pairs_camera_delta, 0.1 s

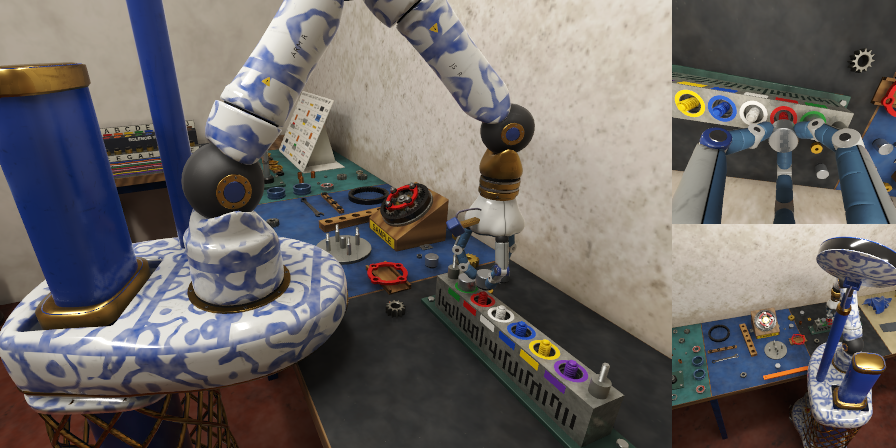R 262 89 693, 3 91 41, -1 -41 91, 25, tips 0 -21 144, 18 10 144, -17 11 144. Base. Camera 509, -4 -91 -41

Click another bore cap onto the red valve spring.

position x=+0 y=+5 z=+2 grip=-15 thumb thumb_x=+0 thumb_y=+32 thumb_z=-20 index index_x=-37 index_y=-22 index_z=-32 middle middle_x=+37 middle_y=-22 middle_z=-33 | base forward=+0 left=+0 turn_left=+0.0
